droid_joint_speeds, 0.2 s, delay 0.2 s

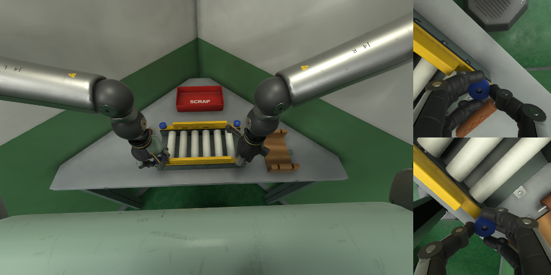R joints 114 30 -126 137 -59 -3 -132, 354 -146 91, 1 0 -100, 78 -63 1, 24, tips 0 -18 144, 23 7 144, 0 24 147, -23 8 143. L joints 106 41 -117 137 -70 -4 129, 355 176 91, 0 -1 -100, -60 80 -1, 24, tips 0 17 144, 23 -6 142, 0 -24 147, -23 -5 143. Torso joints 773. Base. Head -2 59. Camera 121 -2 635, 52 -2 -86, -3 -100 0

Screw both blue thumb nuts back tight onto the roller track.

[-0.08, 0.04, 0.11, -0.02, -0.11, 0.00, 2.08, 0.93, 0.000, -0.011, 0.003, 0.000, 0.000, 0.000, 0.000, 0.005, 0.000, 0.000, 0.008, 0.003, 0.07, -0.05, -0.08, 0.00, 0.05, 0.00, -2.07, 0.93, 0.000, 0.013, 0.008, 0.000, -0.007, 0.002, 0.000, -0.005, 0.003, 0.000, -0.012, 0.005, -0.001, 0.000, 0.000, 0.00, 0.00, 0.00]
